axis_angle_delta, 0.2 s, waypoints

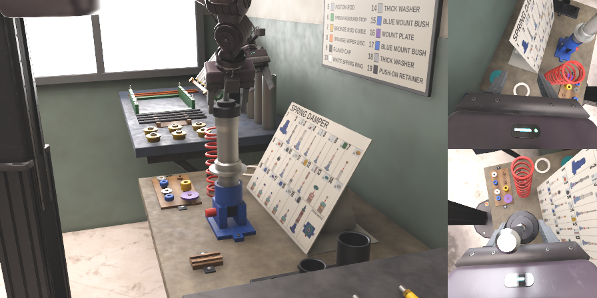R 432 -38 320, -8 46 -89, 99 16 0, 67. L 545 315 301, 30 -51 -81, -86 -50 0, 66. Base. Camera 424 -1138 575, 0 95 -31, 100 -1 -3

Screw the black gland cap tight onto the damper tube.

right position: -0.1 0.0 -0.2; rotation: 0.00 0.00 -1.00 21.5; gripper: 5.6
left position: 0.1 0.0 0.0
base: 0.0 0.0 0.0
